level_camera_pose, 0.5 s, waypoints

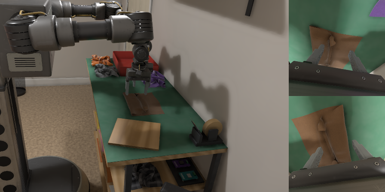R 4 532 1116, -2 100 0, -97 -2 -24, 85. L 29 541 1237, 4 96 -26, 97 3 24, 70. Base. Camera 608, 4 44 90, 100 -8 0
R501633529498600500403498476085 L507635559504596474597503524070 B500500500

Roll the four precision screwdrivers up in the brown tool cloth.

R498642534500600500403500476085 L516645556510592461597500525024
